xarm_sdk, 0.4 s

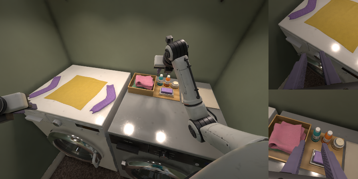R 574 -446 181, 56 -36 -74, -54 -84 0, 41. L 613 214 167, 67 0 -74, 1 -100 0, 32. Head -27 40. Camera 146 -39 522, 68 -35 -64, -46 -89 0
right.set_servo_cartesian([574.3, -446.0, 181.4, 179.9, -42.0, -32.9])
right.set_gripper_position(269)
left.set_servo_cartesian([613.4, 214.2, 166.7, 179.8, -42.0, 0.5])
left.set_gripper_position(210)
head.move(-27.1, 40.0)

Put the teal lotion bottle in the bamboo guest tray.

finish()
